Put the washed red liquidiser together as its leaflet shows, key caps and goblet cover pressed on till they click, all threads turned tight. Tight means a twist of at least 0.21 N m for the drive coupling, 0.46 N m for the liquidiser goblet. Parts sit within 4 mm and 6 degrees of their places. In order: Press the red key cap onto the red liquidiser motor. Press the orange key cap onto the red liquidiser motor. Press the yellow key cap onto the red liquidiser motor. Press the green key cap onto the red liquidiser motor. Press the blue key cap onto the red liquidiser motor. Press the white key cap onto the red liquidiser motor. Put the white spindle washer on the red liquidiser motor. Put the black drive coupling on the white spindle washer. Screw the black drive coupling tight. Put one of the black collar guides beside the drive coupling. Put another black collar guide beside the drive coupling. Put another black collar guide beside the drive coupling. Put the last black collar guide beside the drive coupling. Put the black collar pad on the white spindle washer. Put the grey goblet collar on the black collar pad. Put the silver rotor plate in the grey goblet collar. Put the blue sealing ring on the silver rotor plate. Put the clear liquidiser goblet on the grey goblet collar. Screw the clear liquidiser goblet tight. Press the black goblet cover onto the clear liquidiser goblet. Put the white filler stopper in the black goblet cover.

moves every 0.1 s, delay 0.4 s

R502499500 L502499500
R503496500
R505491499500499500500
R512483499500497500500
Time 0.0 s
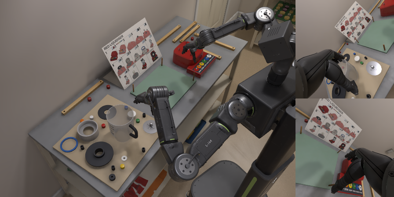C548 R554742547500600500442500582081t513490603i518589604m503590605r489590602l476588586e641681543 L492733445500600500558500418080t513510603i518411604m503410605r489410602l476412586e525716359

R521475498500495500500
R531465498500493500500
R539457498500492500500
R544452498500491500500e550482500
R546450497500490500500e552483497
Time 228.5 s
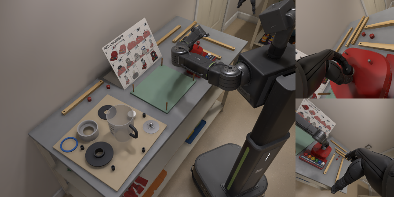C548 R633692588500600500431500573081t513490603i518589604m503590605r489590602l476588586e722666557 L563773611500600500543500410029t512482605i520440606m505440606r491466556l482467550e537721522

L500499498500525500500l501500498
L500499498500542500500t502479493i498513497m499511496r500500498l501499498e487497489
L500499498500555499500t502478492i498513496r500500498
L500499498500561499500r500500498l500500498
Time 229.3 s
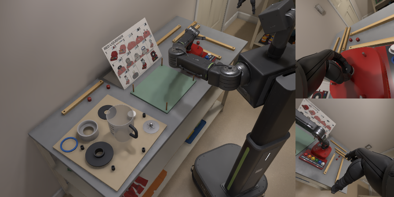C548 R633692588500600500431500573081t513490603i518589604m503590605r489590602l476588586e722666557 L563774610500600498497498400023t512477604i520440605m504442605r492466552l482466547e533720519

L501498497501545498500t501482494i499513497m501510496r500499498l500499498
Lt501483494i499512497
L501498497
L501498497500503500500t502483495i499510498m500509497r500499499
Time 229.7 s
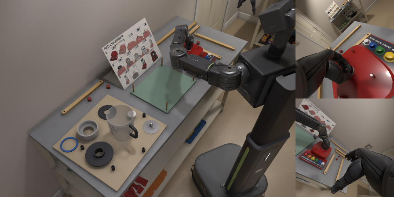C548 R634692588500600500431500573081t513490603i518589604m503590605r489590602l476588586e722666557 L563774611499600499427498431023t512477604i519440605m504442605r492466549l482466544e539724523

hold
hold
hold
Lt502491498i500505499m500505499
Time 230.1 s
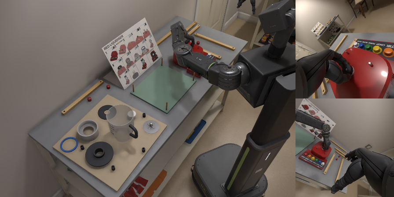C548 R633693588500600500431500573081t513490603i518589604m503590605r489590602l476588586e722666557 L563774611501600500414500449023t511477604i520441605m505442605r492466548l482465543e544724527

L500499497500499501500t500499500i500499500m500499500
L500499497500497501500t500501500
L500499497500492501500t500501500i500498500m500498500
L500499498500476501500t500502500i500498500m500498500
L500499498500458500500t501503500i500497500m500498500e469496476
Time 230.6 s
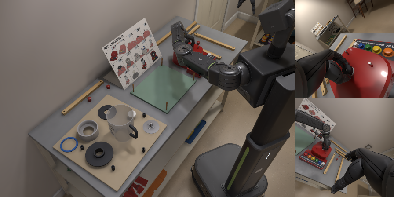C548 R633692588500600500431500573081t513490603i518589604m503590605r489590602l476588586e722666557 L563773611500600499414500449024t510479604i520441605m504442605r492465547l482465543e545724528

L500499498501444500500t502505500i500497500m500496500r500500502l500500502
L501499497502438499500m501498500r500501503l500501503
L502499497502437499500t502503500r500502504l500502505
L502499498502436499500r500501505
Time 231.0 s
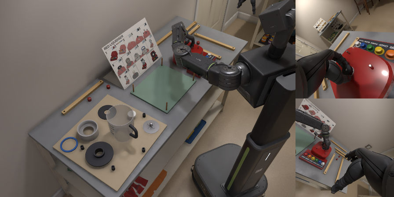C548 R634692588500600500431500573081t513490603i518589604m503590605r489590602l476588586e722666557 L563773611499600499426498432029t510481604i520438605m504439605r492465547l482465543e539724524

L502499500502435499500l500500503
L501498501502438500500r500499503l501500501e518497518
L501498500502454500500r500500502l501500501
Ll500500501
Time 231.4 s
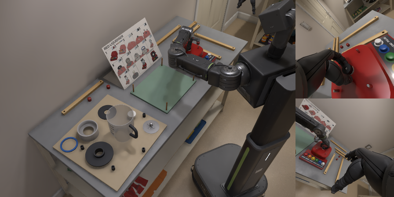C548 R633692588500600500431500573081t513490603i518589604m503590605r489590602l476588586e722666557 L563774610499600498478498403035t512485604i520436605m505437605r492466551l482467547e533720519

Ll500500501
Ll500500501
L499499499
hold
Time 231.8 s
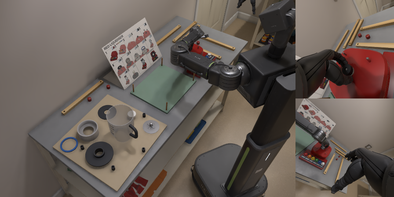C548 R633692588500600500431500573081t513490603i518589604m503590605r489590602l476588586e722666557 L564774611500600500538500408036t512485604i520436605m505437605r492466555l482467549e536719522

Lt500495500i500505500m500505500
hold
L500499498500501500500i500505500m500505500
Lt500496501i500504500m500501500
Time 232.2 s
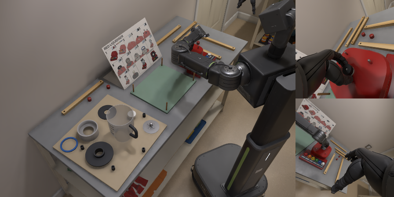C548 R633692588500600500431500573081t513490603i518589604m503590605r489590602l476588586e722666557 L563773611500600500543500410036t512485604i520436605m505437605r492466555l482467550e537719523

L500499498500503500500t500501500i500501499m500501499
L500499498500505500500t501493498i499505498m500505498l500500499
L500500498500517500500t501485496i499510498m500510497r500500498l500500498
L501499498500534500500t502479493i498513497m499512496l501500498
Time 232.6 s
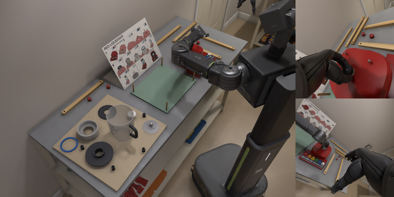C548 R633692588500600500431500573081t513490603i518589604m503590605r489590602l476588586e722666557 L563773611500600500542500409027t513480604i520440606m505441606r492466555l482467550e537719523

L501499498500550500500t502479493r500500497l501500498
L500499498500559500500t502478492i498514496m500512495l501499498
L500499498500562499500r500500498
L500499498501563499500i499515496m500513495r500500498l500500498
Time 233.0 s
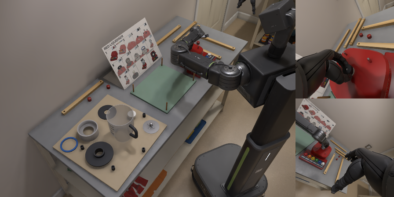C548 R633692588500600500431500573081t513490603i518589604m503590605r489590602l476588586e722666557 L563774611500600500533500406024t513478604i520441605m505442605r492466554l482467549e536719522

L501499498501564499500r500500498l500500498
L501499498501564499500t503480493i498514496m500513495r500500498
L501499498501554498500t503482494i498513496m500512496r500500498l500500498
L502499497501535498500t503484495i498513497m500511496r500499498l500499498
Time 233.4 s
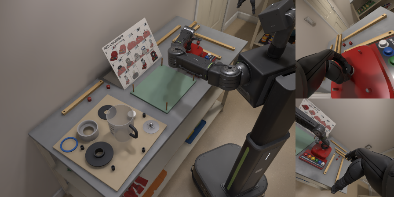C548 R633692588500600500431500573081t513490603i518589604m503590605r489590602l476588586e722666557 L563774611499600498463498407023t512477604i520441605m505442605r492467551l483466546e533721519

Lt503485495i499512497m500510496
L501499496500506500500i499510498m500508497
Lt503485496r499499499
hold
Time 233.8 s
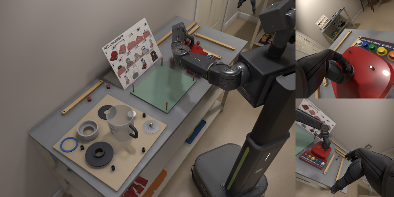C548 R634693588500600500431500573081t513490603i518589604m503590605r489590602l476588586e722666557 L563774611500600500417500445023t512478604i520441605m505443605r492466549l482466544e543724526

Lt504483495i499511497m501509497
Lt503487497i499508498m500507498
Lt501496499i500503499m500502499
L500499497500498500500t500501500i500499500m499500500
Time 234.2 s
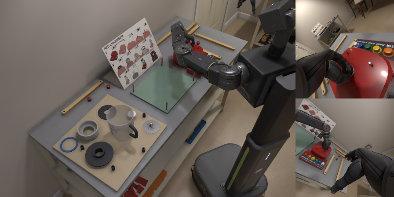C548 R633692588500600500431500573081t513490603i518589604m503590605r489590602l476588586e722666557 L563774611500600500414500449023t511478604i520441605m504442605r492465548l482465543e544724527

L500499497500497500500i500498500m500499500
L500499497500492501500t501502500i500498500m500498500
L500499498500476501500t501502500i500498500m500498500e479498485
L500499498500458501500t501504500i500496500m500496500
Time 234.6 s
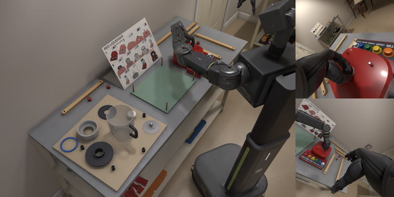C548 R633692588500600500431500573081t513490603i518589604m503590605r489590602l476588586e722666557 L563774611500600500414500449025t510479604i520441605m504442605r491465547l482465543e544724527

L499499498500444500500i500497500
L501499497501438499500t501503500m501498500r500501502l500501502
L502499497502437499500r500501505l500501504
L503499498502436499500l500501504
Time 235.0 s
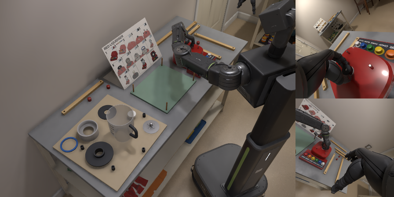C548 R633692588500600500431500573081t513490603i518589604m503590605r489590602l476588586e722666557 L563774611499600499422499438029t511481604i520438605m504439605r491465547l482465543e542724526

L502498499502435499500i500501500e509491511
L501498500502438500500r500500502
L500498501502454500500l500500501
L500498500t501501501r500500502l500500501
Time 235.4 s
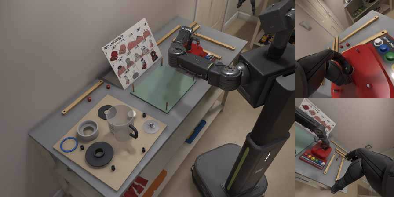C548 R633692588500600500431500573081t513490603i518589604m503590605r489590602l476588586e722666557 L563774610499600498478498403035t512484604i520436605m505437605r491466551l482466546e533719519

L500499499501489501500l500500501
Lr500500502l500500501
hold
Ll501500501
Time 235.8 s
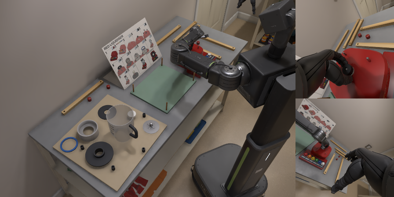C548 R634692588500600500431500573081t513490603i518589604m503590605r489590602l476588586e722666557 L563773611500600500540500409035t512485604i520437605m505437605r491466553l482467548e536717523

hold
Lt500494500i500505500m500505500l501501501
L499499499500501500500
Li500505500m500505500
L500499499500502500500t500498499i499501499m500501499
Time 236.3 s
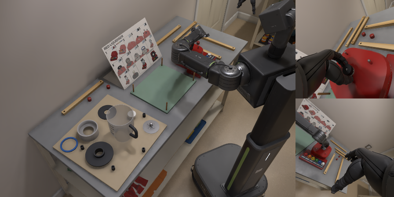C548 R633692588500600500431500573081t513490603i518589604m503590605r489590602l476588586e722666557 L564773611500600500543500410036t513485605i520437605m505437605r491466555l482467549e537717523

L500499498500503500500t500490497i499505498m500504498r500500499l500499499
L500499498500505500500t501482495i499509498m500508497r500500497l500500498
L500499498500516500500t502478493i499511498m500510497
L500499498499534499500i499512497l501500498e489496491
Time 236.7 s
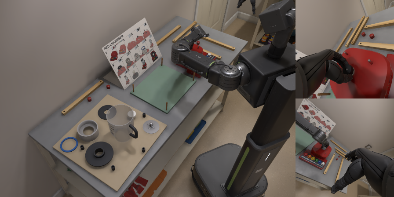C548 R633692588500600500431500573081t513490603i518589604m503590605r489590602l476588586e722666557 L563773611500600500542500409027t513480605i520440606m505441606r491466556l482468550e537717523

L500499498499550499500t502478492i498514496m500511496r500500498l501499498
L500499498500559499500t502477492i498515496m500512496r500500498
L500499498501562499500m500513495r500500498l500500498
L500499498501563499500r500500498l500500498
